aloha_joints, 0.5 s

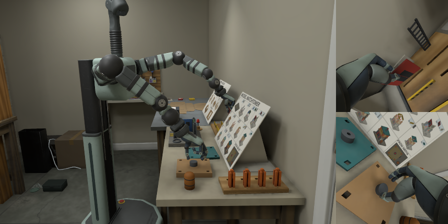R joints 115 61 27 97 14 8 -66, 522 -372 857, 0 1 -100, 99 14 0, 44, tips 13 11 105, 20 67 106, 5 67 105, -8 33 56. L joints 106 23 38 66 33 1 -28, 677 258 915, 0 0 -100, -98 -17 0, 0, tips 13 -30 105, 14 -43 106, 6 -37 60, -8 -34 54. Torso joints 764. Base. Camera 627 -1350 1267, -21 95 -22, 98 21 -4
[1.858, 0.393, 0.659, 1.152, 0.576, 0.021, -0.482, 0.00, 0.013, -0.030, 0.105, 0.014, -0.043, 0.106, 0.006, -0.037, 0.060, -0.008, -0.034, 0.054, 1.999, 1.065, 0.479, 1.696, 0.250, 0.139, -1.157, 0.54, 0.013, 0.011, 0.105, 0.020, 0.067, 0.106, 0.005, 0.067, 0.105, -0.008, 0.033, 0.056, 0.764, 0.000, 0.000, 0.000]

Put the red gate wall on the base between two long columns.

[2.074, 0.450, 0.748, 1.609, 0.798, 0.198, -0.265, 0.00, 0.013, -0.035, 0.104, 0.014, -0.043, 0.105, 0.006, -0.037, 0.060, -0.008, -0.034, 0.053, 1.996, 1.064, 0.480, 1.693, 0.248, 0.138, -1.156, 0.55, 0.013, 0.011, 0.105, 0.020, 0.067, 0.106, 0.005, 0.068, 0.105, -0.008, 0.033, 0.056, 0.765, 0.000, 0.000, 0.000]
